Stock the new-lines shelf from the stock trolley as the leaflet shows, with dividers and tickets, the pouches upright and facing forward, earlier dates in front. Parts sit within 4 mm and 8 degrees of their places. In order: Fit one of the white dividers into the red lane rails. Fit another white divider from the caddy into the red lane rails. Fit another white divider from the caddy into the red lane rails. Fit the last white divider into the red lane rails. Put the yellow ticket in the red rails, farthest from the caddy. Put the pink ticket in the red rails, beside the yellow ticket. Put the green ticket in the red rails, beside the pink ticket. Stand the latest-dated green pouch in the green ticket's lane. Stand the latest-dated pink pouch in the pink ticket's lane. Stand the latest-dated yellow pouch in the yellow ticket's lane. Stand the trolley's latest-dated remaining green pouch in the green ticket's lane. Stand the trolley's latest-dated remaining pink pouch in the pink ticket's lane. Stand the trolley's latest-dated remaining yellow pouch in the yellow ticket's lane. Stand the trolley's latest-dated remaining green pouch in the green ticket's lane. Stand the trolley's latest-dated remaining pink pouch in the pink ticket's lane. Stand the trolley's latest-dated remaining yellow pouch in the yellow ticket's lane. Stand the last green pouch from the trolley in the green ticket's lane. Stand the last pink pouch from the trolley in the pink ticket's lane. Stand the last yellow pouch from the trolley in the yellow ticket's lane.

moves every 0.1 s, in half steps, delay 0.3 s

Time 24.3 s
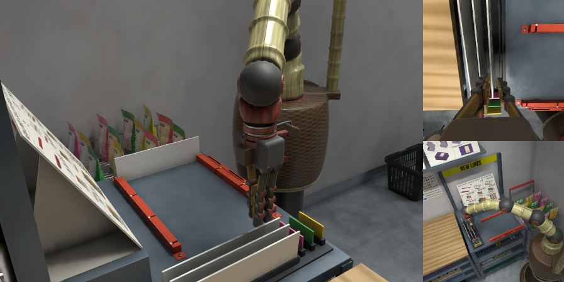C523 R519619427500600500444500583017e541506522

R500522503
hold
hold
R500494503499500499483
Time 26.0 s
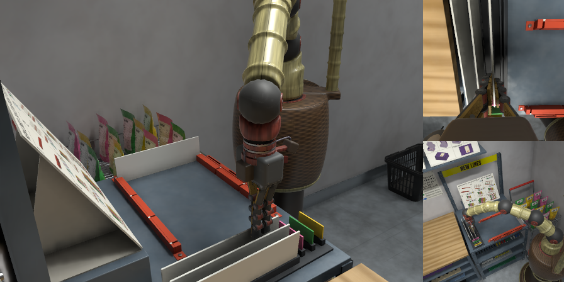C523 R520625427500600500444500583003e541507521

R469468590
R463494606500502500500
R463496606
R463498606
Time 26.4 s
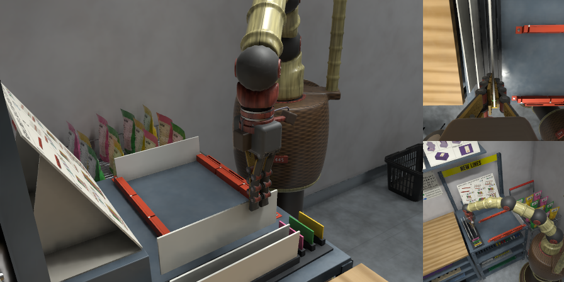C523 R516611437500600500444500583003e540495531

R464496605503502500500
R464496605
R465496606
R465496606
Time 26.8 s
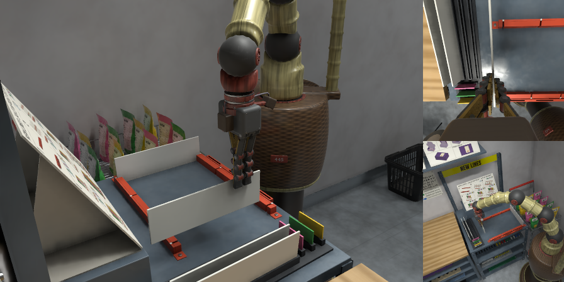C523 R509611459500600499445501584003e538485544

R464496608501502501500
R465496606
R465498606
R464498605
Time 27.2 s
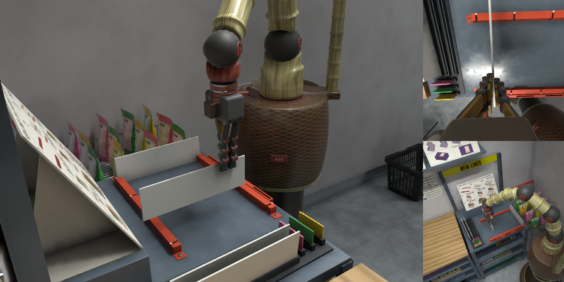C523 R501611480500600499446501584003e536477557

R464498605501502501500
R467496605
R467500602
R473518585
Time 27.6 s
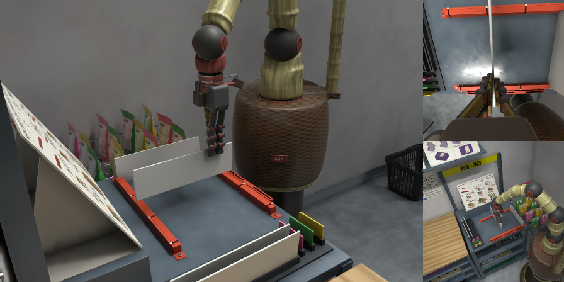C523 R494611501500600499447501585003e535472570

R481536562
R489546532
R497542511
R500524503
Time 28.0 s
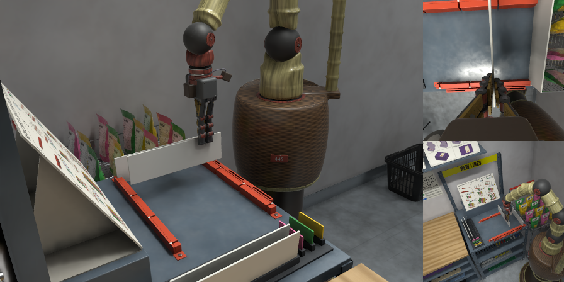C523 R489613518500600499447501585003e534470577

hold
hold
R503494503
hold
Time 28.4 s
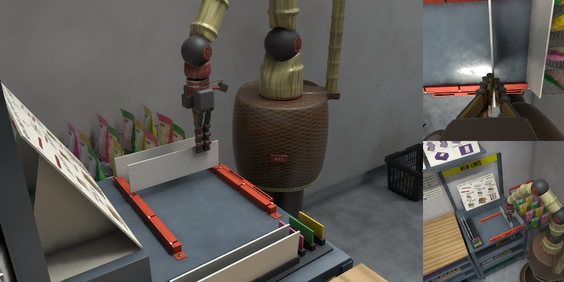C523 R487621520500600500447500585003e531473575

hold
hold
R504496502
R506496500
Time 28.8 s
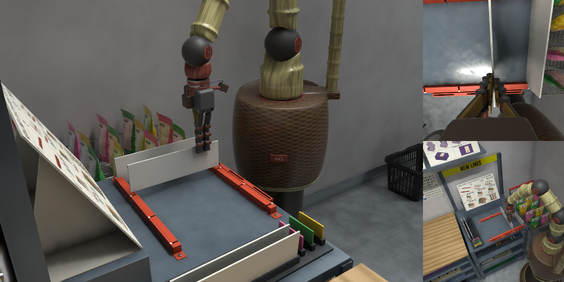C523 R488621520500600500447500585003e531473575

hold
hold
hold
R503498503
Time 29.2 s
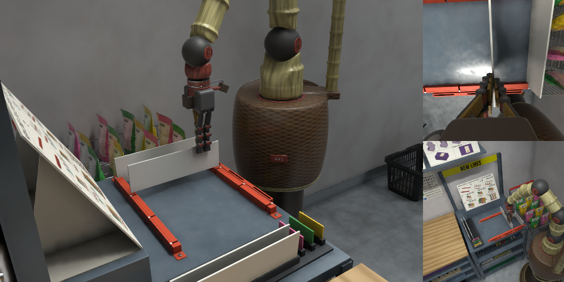C523 R488621520500600500447500585003e532473575

R504502504
hold
R504498504
hold
hold
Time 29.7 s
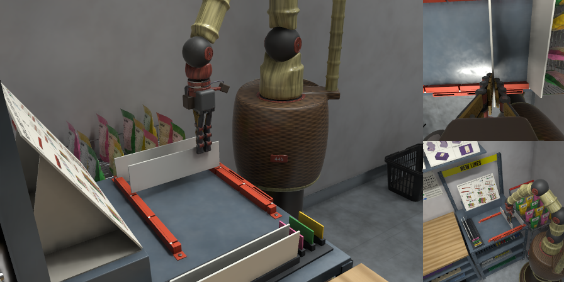C523 R488622520500600500447500585003e531473574

hold
hold
R501500501
R501502501
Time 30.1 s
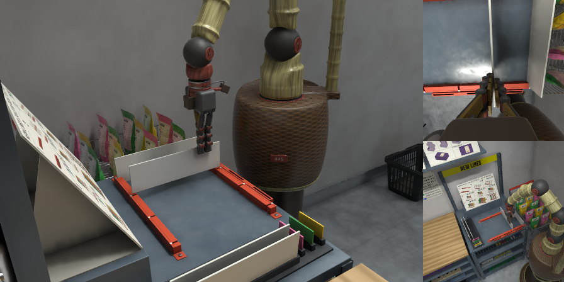C523 R488622520500600500447500585003e532473575

R501504501
R501502501
R501504501
R501504501
R501510501
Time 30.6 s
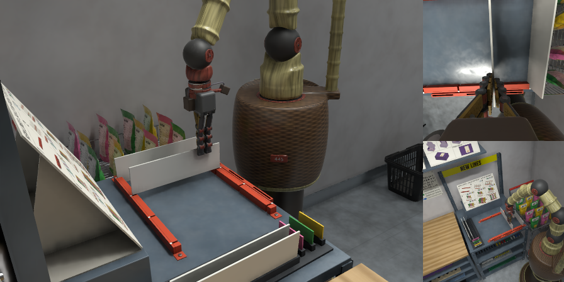C523 R488623520500600500447500585003e531473574

R501514501
R501518501
R501516501
R501510501
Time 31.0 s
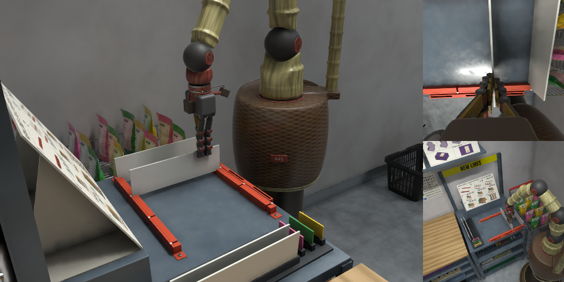C523 R488626520500600500447500585003e530475572

hold
hold
hold
hold
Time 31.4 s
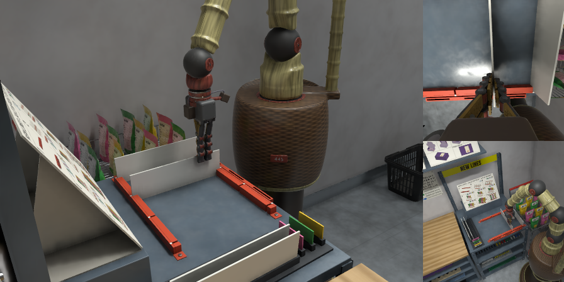C523 R488628520500600500447500585003e529476571

hold
R503496503
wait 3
R501496501500500500511
hold
